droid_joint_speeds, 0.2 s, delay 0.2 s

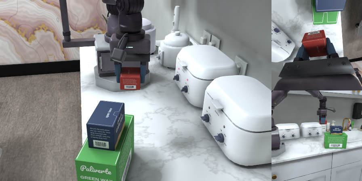R joints 48 52 68 93 130 -70 -136, 441 -33 226, 0 0 -100, -23 -97 0, 48. Camera 1072 -139 535, -86 16 -48, 18 98 0

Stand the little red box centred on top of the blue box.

[-0.42, 0.35, -0.19, -1.23, -0.08, -0.46, -0.36, 0.55]
